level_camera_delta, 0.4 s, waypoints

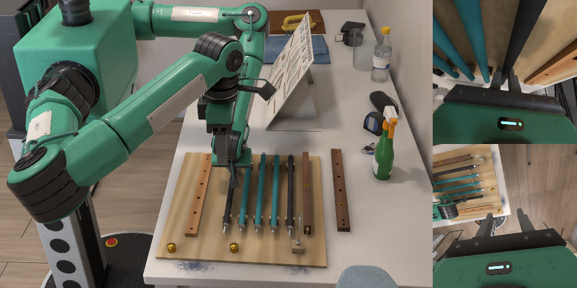R -16 621 886, 0 100 0, -11 0 -99, 55. L 6 975 1287, 7 82 56, -99 0 12, 15. Base. Camera 1757, -3 57 82, 100 5 0

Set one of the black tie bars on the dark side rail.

R500500500500500500500 L513458492474496480486 B500500500
